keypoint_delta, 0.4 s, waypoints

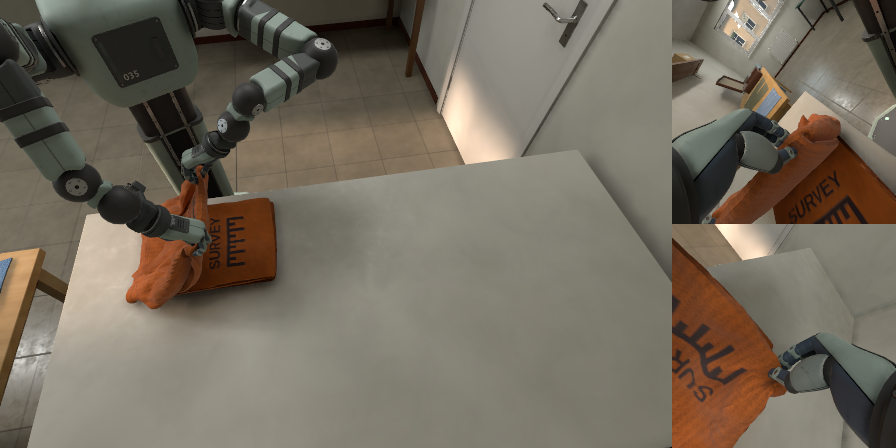R -330 715 404, -15 99 -2, 98 15 16, 0, tips 16 36 103, 18 49 106, 7 46 105, -11 40 102. L -361 716 610, -17 99 -2, 97 17 16, 1, tips 12 -35 102, 18 -49 105, 3 -48 104, -11 -44 102. Base. Camera 1701, -1 84 54, 100 2 0

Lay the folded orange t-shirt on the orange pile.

R603621518502500500502500500t503535477i498474487m497488493r500501500 L604623517496498498505500499t506468480i499523488m501511495r500501500 B500500500
